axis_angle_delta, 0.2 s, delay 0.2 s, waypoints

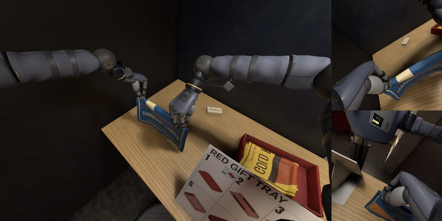R 414 -67 1026, -18 -2 -98, -67 74 11, 0, tips 15 38 125, 22 50 126, 3 52 126, -13 47 121, -27 49 110. L 579 108 1025, -13 -7 -99, -74 67 6, 0, tips 14 -42 125, 21 -48 125, 2 -52 126, -13 -47 122, -28 -48 110. Base. Head 0 49. Camera 128 0 1440, 66 0 -75, 0 -100 0

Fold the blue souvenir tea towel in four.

right position: -4.0 3.6 1.0; rotation: 0.25 0.93 -0.27 0.3; thumb: 0.5 3.8 -1.9; index: -0.2 -2.1 -0.9; middle: 0.2 -1.1 -0.5; ring: 0.0 0.0 0.0; little: 0.0 0.0 0.0
left position: -3.9 3.8 1.0; rotation: 0.75 0.65 -0.15 0.4; thumb: 0.5 -3.6 -2.0; index: -0.2 1.9 -0.9; middle: 0.2 1.2 -0.7; ring: 0.0 -0.1 0.0; little: 0.0 -0.1 0.0
head: 0.0 0.2
